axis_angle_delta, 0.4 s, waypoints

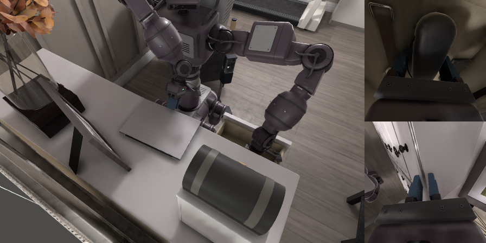R 453 164 1095, 57 5 -82, 82 7 57, 17. L 442 564 911, 34 1 -94, 94 0 34, 69. Camera 941 524 1829, -49 -31 -82, -53 85 -1

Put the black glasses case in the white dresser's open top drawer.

right position: 0.0 0.0 0.0
left position: 0.0 0.0 0.2; rotation: -0.85 -0.53 -0.01 0.5; gripper: 8.3
